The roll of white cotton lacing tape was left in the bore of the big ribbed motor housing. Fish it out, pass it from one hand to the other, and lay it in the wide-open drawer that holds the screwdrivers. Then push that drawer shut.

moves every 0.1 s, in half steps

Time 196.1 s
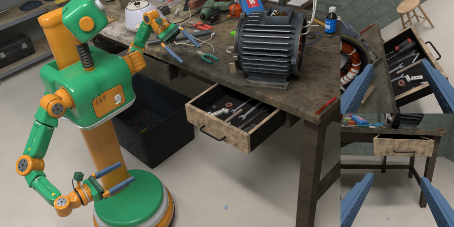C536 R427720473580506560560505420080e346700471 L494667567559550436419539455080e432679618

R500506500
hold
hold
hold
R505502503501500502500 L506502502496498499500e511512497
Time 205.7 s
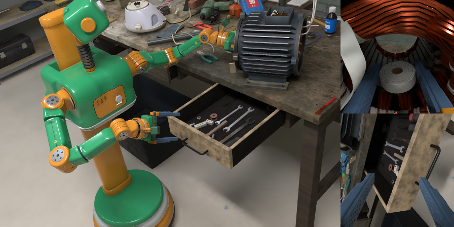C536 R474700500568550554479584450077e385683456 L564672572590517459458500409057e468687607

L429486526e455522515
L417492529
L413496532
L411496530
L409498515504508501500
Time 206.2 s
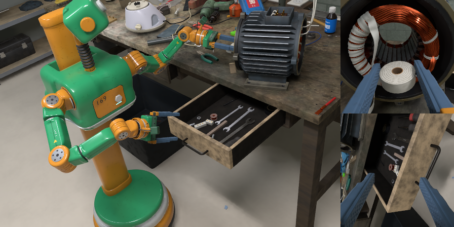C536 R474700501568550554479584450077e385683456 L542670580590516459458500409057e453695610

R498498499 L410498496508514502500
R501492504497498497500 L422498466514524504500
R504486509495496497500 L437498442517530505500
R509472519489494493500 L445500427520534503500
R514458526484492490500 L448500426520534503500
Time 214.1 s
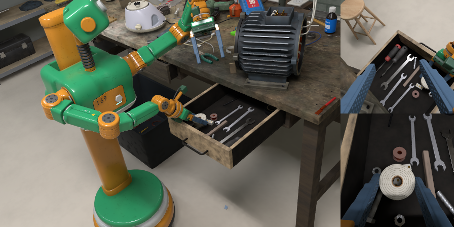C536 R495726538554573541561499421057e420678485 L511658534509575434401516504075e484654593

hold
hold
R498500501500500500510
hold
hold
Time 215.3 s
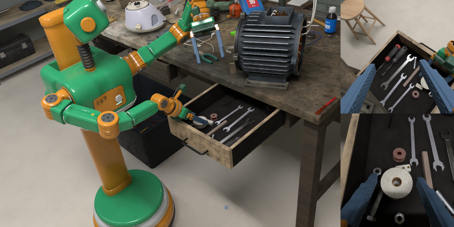C536 R494724538554573541561500421067e420676484 L511658534509575434401516505075e484654593

R483446487500500500503
R474434483
R468430475502500501507
R454428463
R443432451500500500504
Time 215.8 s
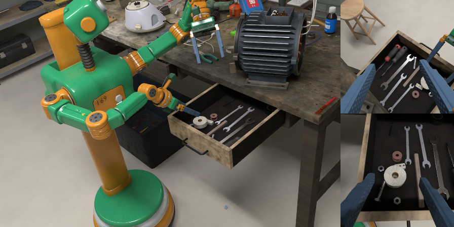C536 R487708532554573541561500420076e415668474 L511658534509575434401516505075e484654594

R430444444
R426456438
R421472433
R421486433 L496500499502500501497
R431494442 L491504494
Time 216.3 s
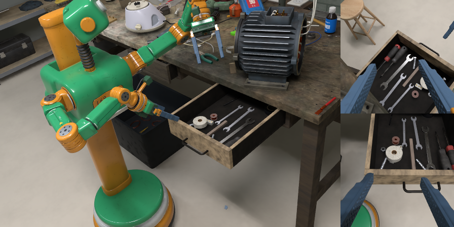C536 R467697514555572541560499420080e398664458 L511658533508575435401515505072e484654593

R441496451 L485514486502500501492
R457498466 L474528474504500501500
R473498478 L465540461505500503489
R486500490 L454552448505500503500
L444560439507500506487
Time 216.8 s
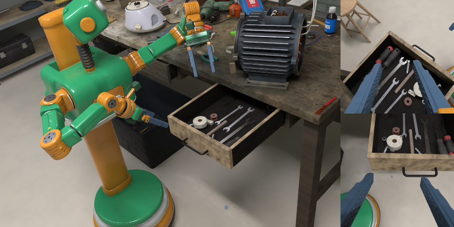C536 R459696507554573541561500420080e387665453 L503668524507578438401513505042e484657594

L439566434506500508500
L437568433506502508488
L437568433507502506500e511486476
L437566433507502506488e511474468
L437566433506502508500e512466456
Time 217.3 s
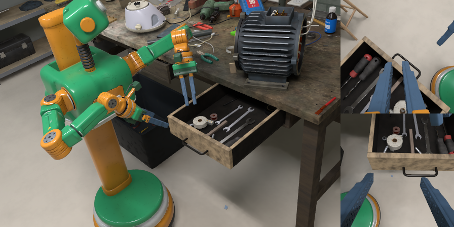C536 R459697507554573541561500420080e387665453 L489685508503583444400507506016e487654589

L439566434506500508492e513464443
L439568434507500506500e512462433
L442570439505502505494e506466423
L455578453503502505500e502474432
L472582472501502504500e500486446
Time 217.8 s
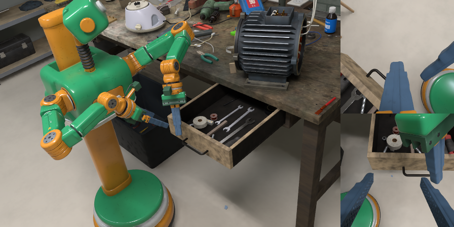C536 R459697507554573541561500420080e387665453 L474706492498587450400501506000e489644571

L489578489e503500466
L498570499
L501552504
L499534504
L498516501
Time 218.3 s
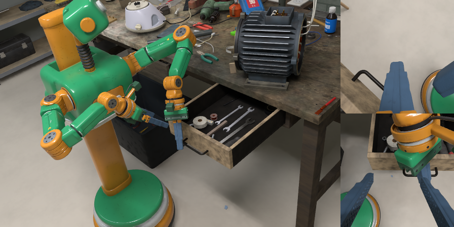C536 R459697507554573541561500420080e387665453 L473720491497586450400500507000e490647565

hold
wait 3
L500500500
L502500499
hold
hold
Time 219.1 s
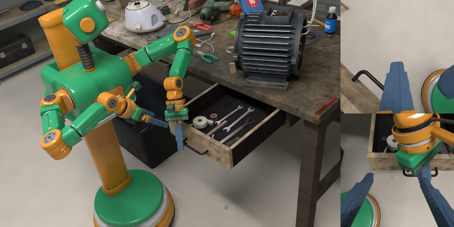C536 R459697507554573541561500420080e387665453 L474720491497586450400500507000e490647565

hold
L506500508503498497500
L517500515504496493500e497488505
L531500529505492489500e492484512
L546502544509490484500
L556502553512488480500
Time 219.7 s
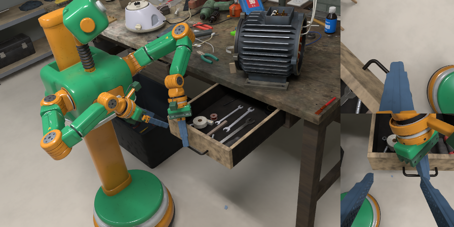C536 R459697507554573541561500421080e387665453 L480721497506588453400507502000e489645569

L561504556514486479500
R498500499 L567504560514486479500
L572506565515486477500
L570504564515486477500
L568504564514484479500
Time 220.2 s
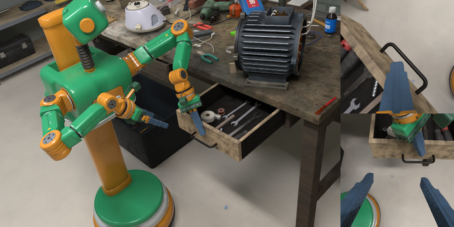C536 R459697507554573541561500421080e387665453 L497721511527590465404526493000e488645578

L568504564512484478500
L569502566515484477500
L567502566515486477500
L565500565515486477500
L564500563514486479500
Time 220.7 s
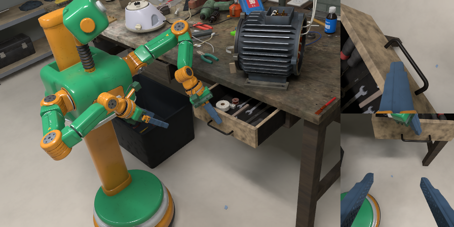C536 R459697507554573541561500421080e387665453 L515722526548585478412546486000e487650586

L565498565514484479500
L565498565514484479500
L564496563515486477500
L562496562515486477500
L559496559512486478500
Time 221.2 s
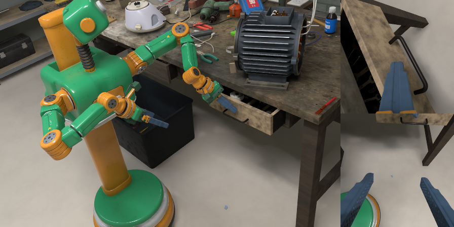C536 R459697507554573541561500420080e387665453 L532722541565576495425563482000e486654590

L550496553509490484500
L538496542506492491500
L527496530503496497500
L520496524e493518517
L517496521
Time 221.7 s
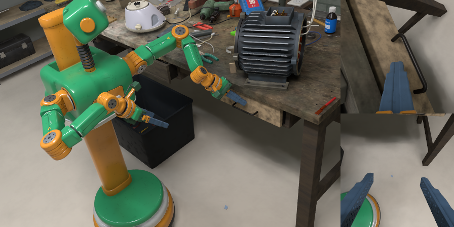C536 R459697507554573541561500420080e387665453 L542722550570571501430569481000e485658594

L514496518
hold
hold
hold
L502496509
